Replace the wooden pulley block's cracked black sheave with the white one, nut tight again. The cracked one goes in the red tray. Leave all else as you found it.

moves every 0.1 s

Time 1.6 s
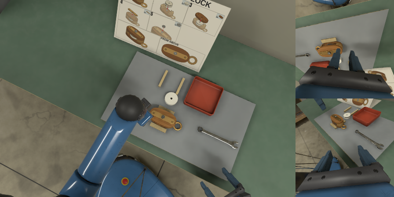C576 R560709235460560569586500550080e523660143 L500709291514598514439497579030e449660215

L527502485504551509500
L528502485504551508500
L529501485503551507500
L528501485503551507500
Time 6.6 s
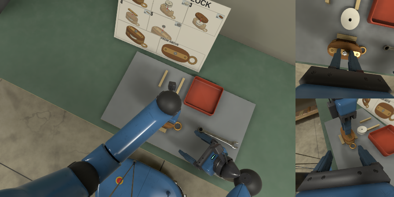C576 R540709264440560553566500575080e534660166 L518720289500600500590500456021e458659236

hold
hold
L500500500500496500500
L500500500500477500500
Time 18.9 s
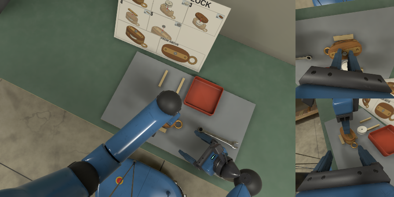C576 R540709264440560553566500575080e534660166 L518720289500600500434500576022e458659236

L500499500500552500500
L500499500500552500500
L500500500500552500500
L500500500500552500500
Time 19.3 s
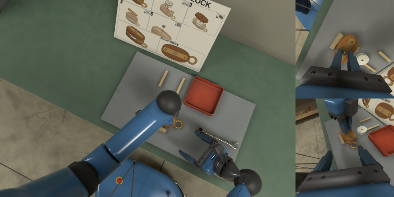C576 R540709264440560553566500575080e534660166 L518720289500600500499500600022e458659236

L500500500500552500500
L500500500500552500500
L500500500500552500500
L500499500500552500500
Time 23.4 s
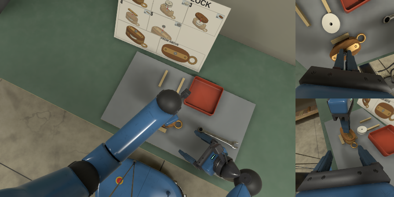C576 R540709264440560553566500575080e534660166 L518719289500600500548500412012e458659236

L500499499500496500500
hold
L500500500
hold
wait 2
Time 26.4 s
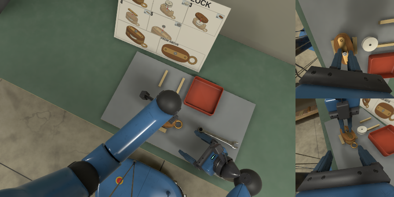C576 R540709264440560553566500575080e534660166 L518720289500600500570500571022e458659236

L500500500500552500500
L500500500500548500478
L500499499500531500500
L500499499500513500500
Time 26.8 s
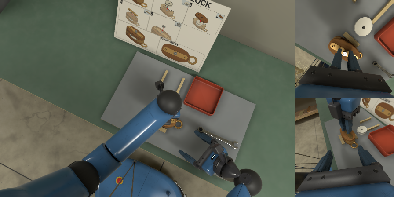C576 R540709264440560553566500575080e534660166 L518720289500600500600500503022e458659236

L499500500500504500500
hold
hold
L500500500
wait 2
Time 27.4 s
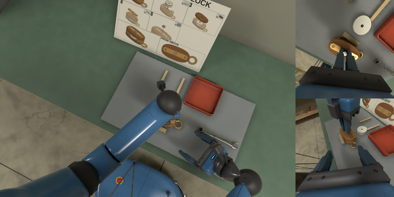C576 R540709264440560553566500575080e534660166 L518719289500600500600500499012e458659236

L500500500500478500500
L500500500500455500500
L500500500500449500500
L499500500501449500500
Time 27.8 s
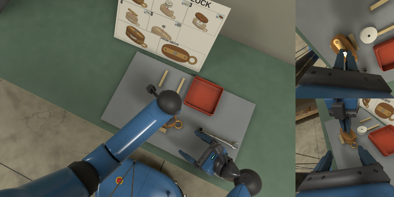C576 R540709264440560553566500575080e534660166 L518719289500600500586500551012e458659236

L499500500500448500500
L499500500500448500500
L499500500500448500500
L499500500500448500500
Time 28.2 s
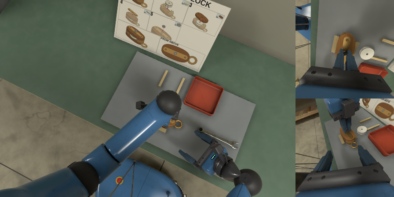C576 R540709264440560553566500575080e534660166 L518719289500600500533500594012e458659236

L499500499500448500500
L499500499500449500500
L499500499500449500500
L499500499499448501500
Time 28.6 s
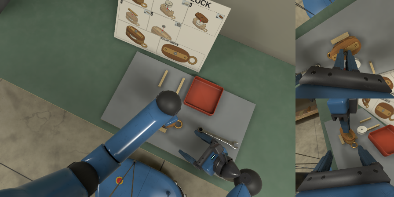C576 R540709264440560553566500575080e534660166 L518719289501600501447500585012e458659236

L499500499499448501500
L499500499500448500500
L499500499500448500500
L500500499499448500500
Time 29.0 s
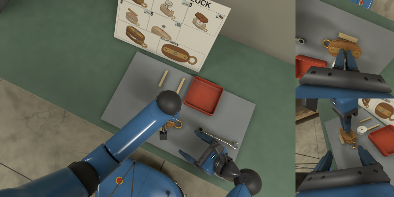C576 R540709264440560553566500575080e534660166 L518719289500600501402500520012e458659236

L500500499499449500500
L500500498500449500500
L500500499500448500500
L500500499500448500500
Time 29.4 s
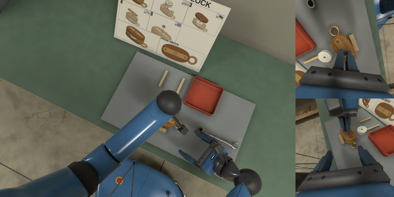C576 R540709264440560553566500575080e534660166 L518719289500600500417500444012e458659236

L500500499500449500500
L500500499500448500500
L500500499500448500500
L500500499500448500500
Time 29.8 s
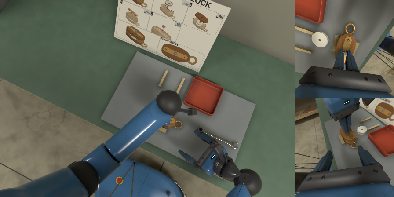C576 R540709264440560553566500575080e534660166 L518719289500600500482500402012e458659236

L500500499500448500500
L500500499500452500510
L500500499500469500500
L500500500500487500500
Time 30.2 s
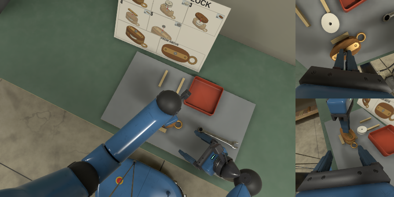C576 R540709264440560553566500575080e534660166 L518719289500600500547500412012e458659236

L500500500500496500500
hold
hold
hold
hold
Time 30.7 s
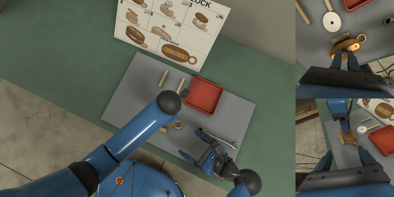C576 R540709264440560553566500575080e534660166 L518719289500600500550500413022e458659236

L500500500500522500500
L500500500500545500500
L500499500500552500500
L500499500500552500500
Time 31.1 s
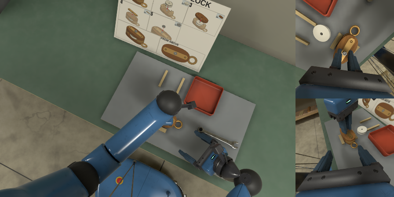C576 R540709264440560553566500575080e534660166 L518719289500600500488500401022e458659236

L500500500500552500500
L500500500500552500500
L500500499500552500500
L500500499500552500500
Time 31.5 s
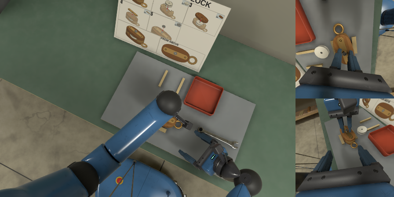C576 R540709264440560553566500575080e534660166 L518719289500600500420500440022e458659236

L500500500500552500500
L500499500500552500500
L500499500500552500500
L500500500500552501500
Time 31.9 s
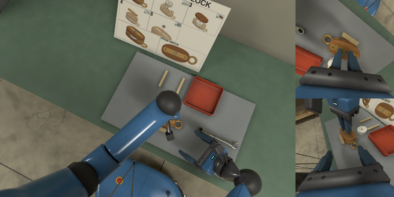C576 R540709264440560553566500575080e534660166 L518719289500600500401500516022e458659236

L500500500500552501500
L500500500500552500500
L500500500500552500500
L500500500500552500500
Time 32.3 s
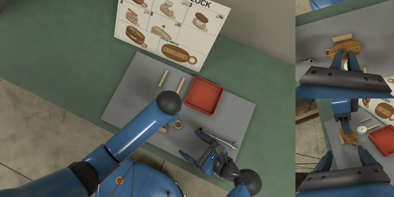C576 R540709264440560553566500575080e534660166 L518719289500600500443500582022e458659236

L500499500500552500500
L500499500500552500500
L500500500500552500500
L500500500500552500500
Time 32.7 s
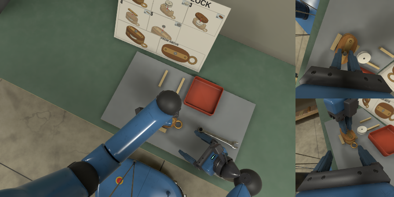C576 R540709264440560553566500575080e534660166 L518719289500600500520500598022e458659236

L500500500500552500500
L500500500500552500500
L500500500500552500500
L500499500500552500500
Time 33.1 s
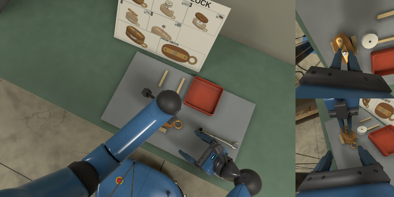C576 R540709264440560553566500575080e534660166 L518719289500600500584500554022e458659236

L500499500500552500500
L500500500500549500478
L500500499500532500500
L500500500500513500500
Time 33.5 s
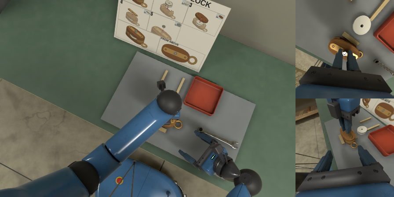C576 R540709264440560553566500575080e534660166 L518719289500600500600500498013e458659236

L499500500
hold
hold
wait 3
L500500500500478500500
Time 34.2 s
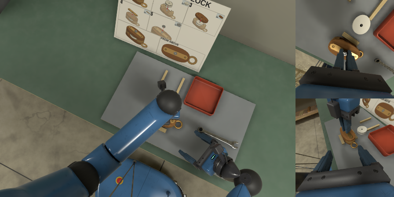C576 R540709264440560553566500575080e534660166 L518719289500600500600500496012e458659236

L500500500500455500500
L500500500500448500500
L500500500500447500500
L499500500500447500500
